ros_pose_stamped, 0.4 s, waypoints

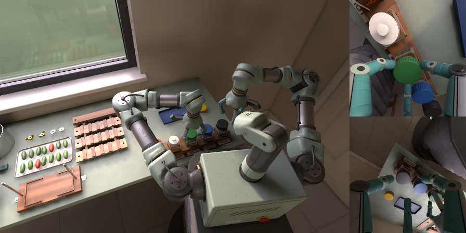R 371 -78 208, 1 0 -100, -31 95 0, 66, tips 0 -41 144, 35 21 144, -36 21 144. L 363 107 100, 0 -1 -100, 96 30 0, 58, tips 0 37 138, 32 -18 138, -32 -19 138. Base. Camera -214 261 929, 64 -8 -76, -11 -99 1
right_pose: {position: {x: 0.3708, y: -0.0779, z: 0.2079}, orientation: {x: -0.156, y: 0.988, z: -0.002, w: 0.003}}
right_gripper: {position: 0.0662}
right_thumb: {thumb_x: 0.0000, thumb_y: -0.0411, thumb_z: 0.1436}
right_index: {index_x: 0.0354, index_y: 0.0206, index_z: 0.1440}
right_middle: {middle_x: -0.0357, middle_y: 0.0206, middle_z: 0.1437}
left_pose: {position: {x: 0.3628, y: 0.1067, z: 0.1003}, orientation: {x: 0.594, y: 0.805, z: -0.004, w: 0.001}}
left_gripper: {position: 0.0575}
left_thumb: {thumb_x: 0.0000, thumb_y: 0.0370, thumb_z: 0.1384}
left_index: {index_x: 0.0319, index_y: -0.0181, index_z: 0.1381}
left_middle: {middle_x: -0.0316, middle_y: -0.0186, middle_z: 0.1376}
base: {forward: 0.0000, left: 0.0000, turn_left: 0.000}

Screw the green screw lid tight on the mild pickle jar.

right_pose: {position: {x: 0.3707, y: -0.0780, z: 0.2080}, orientation: {x: -0.156, y: 0.988, z: -0.002, w: 0.003}}
right_gripper: {position: 0.0667}
right_thumb: {thumb_x: 0.0000, thumb_y: -0.0409, thumb_z: 0.1441}
right_index: {index_x: 0.0358, index_y: 0.0207, index_z: 0.1440}
right_middle: {middle_x: -0.0354, middle_y: 0.0205, middle_z: 0.1438}
left_pose: {position: {x: 0.3628, y: 0.1070, z: 0.1006}, orientation: {x: 0.543, y: 0.840, z: -0.003, w: 0.001}}
left_gripper: {position: 0.0396}
left_thumb: {thumb_x: 0.0000, thumb_y: 0.0283, thumb_z: 0.1382}
left_index: {index_x: 0.0191, index_y: -0.0107, index_z: 0.1323}
left_middle: {middle_x: -0.0188, middle_y: -0.0111, middle_z: 0.1320}
base: {forward: 0.0000, left: -0.0001, turn_left: 0.000}
